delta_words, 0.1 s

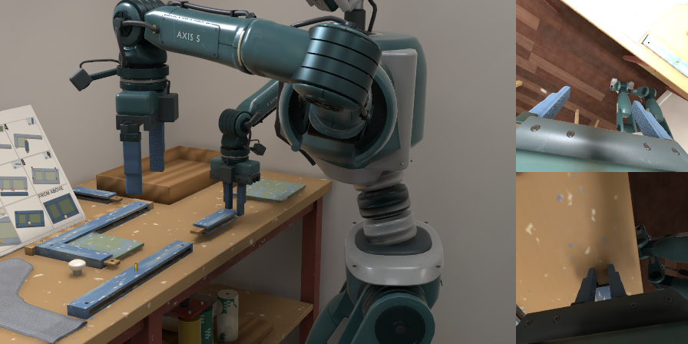R -49 552 1715, 0 100 0, 88 0 -48, 21. L -154 279 1025, 0 100 0, 12 0 99, 110. Base. Camera 583, 0 26 97, 100 -1 0

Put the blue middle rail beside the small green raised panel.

R left 7 up 43 near 10 cw 6 close 21 L right 0 B500500500
